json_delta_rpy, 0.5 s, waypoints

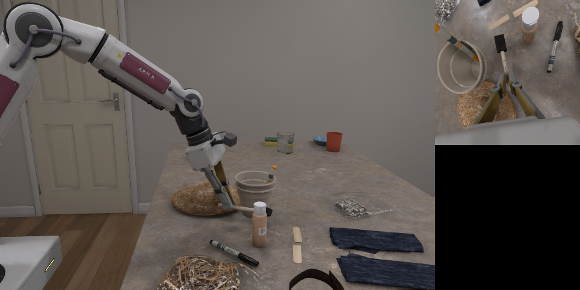R 600 182 67, 38 0 -93, -39 -91 -16, 8. Camera 537 -625 428, 4 97 -25, 100 -5 0

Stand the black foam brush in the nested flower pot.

{"arm": {"position": {"x": -17.4, "y": 16.5, "z": 151.2}, "rotation": {"roll": 36.9, "pitch": 11.0, "yaw": -34.9}, "grip": 0.00}}
